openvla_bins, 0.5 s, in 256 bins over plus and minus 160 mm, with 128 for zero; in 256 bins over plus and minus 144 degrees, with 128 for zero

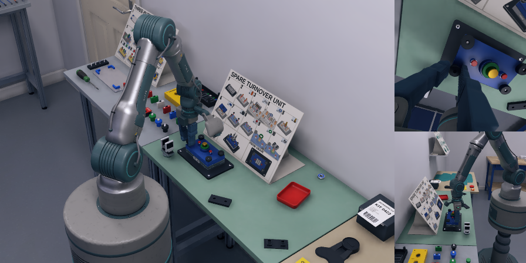R -25 41 2154, 2 82 57, 68 41 -61, 23. Base. Camera 2218, -2 -81 -58

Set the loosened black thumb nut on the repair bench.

128 127 128 128 126 127 0 128 128 128
